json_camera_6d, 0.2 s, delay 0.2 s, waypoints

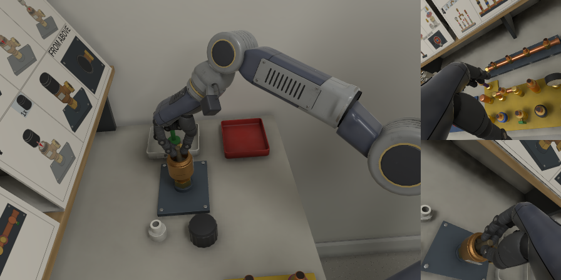R -66 17 709, 5 76 65, -99 -3 12, 5, tips 15 36 124, 24 55 125, 6 57 125, -10 40 62, -21 40 56. L 146 174 289, 6 76 65, 94 -27 23, 96, tips 15 12 123, 21 -106 124, 4 -106 125, -13 -107 122, -28 -104 102. Base. Camera 591, -6 -76 -65
{"right": {"position": [-0.066, 0.017, 0.709], "rotation": [-0.111, 0.652, -0.750, -0.992, -0.031, 0.120], "gripper": 0.005, "thumb": [0.015, 0.036, 0.124], "index": [0.024, 0.055, 0.125], "middle": [0.006, 0.057, 0.125], "ring": [-0.010, 0.040, 0.062], "little": [-0.021, 0.040, 0.056]}, "left": {"position": [0.146, 0.174, 0.289], "rotation": [-0.347, -0.592, 0.727, 0.936, -0.267, 0.229], "gripper": 0.096, "thumb": [0.015, 0.012, 0.123], "index": [0.021, -0.106, 0.124], "middle": [0.004, -0.106, 0.125], "ring": [-0.013, -0.107, 0.122], "little": [-0.028, -0.104, 0.102]}, "base": [0.000, 0.000, 0.000]}

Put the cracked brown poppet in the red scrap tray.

{"right": {"position": [-0.066, 0.010, 0.703], "rotation": [-0.105, 0.652, -0.751, -0.993, -0.022, 0.120], "gripper": 0.000, "thumb": [0.015, 0.039, 0.123], "index": [0.024, 0.054, 0.125], "middle": [0.006, 0.054, 0.124], "ring": [-0.010, 0.041, 0.060], "little": [-0.021, 0.040, 0.055]}, "left": {"position": [0.146, 0.174, 0.289], "rotation": [-0.347, -0.593, 0.726, 0.936, -0.266, 0.230], "gripper": 0.096, "thumb": [0.015, 0.012, 0.123], "index": [0.021, -0.106, 0.124], "middle": [0.004, -0.106, 0.125], "ring": [-0.013, -0.107, 0.122], "little": [-0.028, -0.104, 0.102]}, "base": [0.000, 0.000, 0.000]}
